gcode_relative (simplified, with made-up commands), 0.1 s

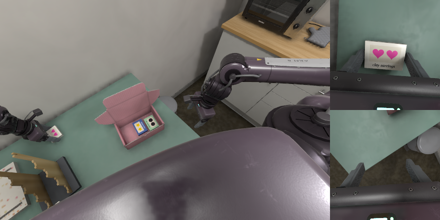R 310 -271 963, 8 19 -98, 98 -20 4, 88. L 590 403 834, 8 -20 -98, -92 -40 0, 86. Base. Head -26 60. Camera 115 -29 1515, 44 -22 -87, -43 -90 0

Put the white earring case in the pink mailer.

T2 G91 G1 X0.0 Y0.0 Z0.0 A0.0 B0.0 C0.0 S52.1
